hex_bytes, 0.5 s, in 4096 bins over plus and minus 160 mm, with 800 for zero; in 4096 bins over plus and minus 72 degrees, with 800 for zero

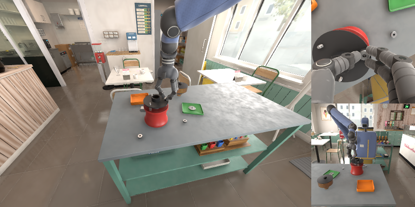R 59 309 526, 0 100 0, 90 0 -44, 9, tips 0 -16 176, 15 15 177, -15 15 177. Camera 1336, 0 57 82, 100 0 0

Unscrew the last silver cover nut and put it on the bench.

7E48077FE800802209FFF800800800800800800800800800
